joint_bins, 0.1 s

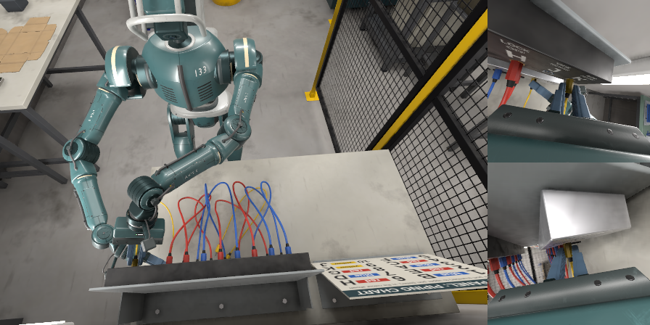R joints 70 29 -78 55 137 -39 4, 678 -86 74, 42 81 -40, 1 -45 -89, 14. L joints 90 -10 -65 42 59 -67 58, 675 -118 227, 55 -34 -76, 1 -91 42, 14. Torso joints 377. Base. Camera 784 173 887, -49 1 -87, 7 100 -2

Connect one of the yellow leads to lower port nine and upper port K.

127 127 129 126 129 126 126 65 128 128 128 127 128 128 128 65 128 128 128 128
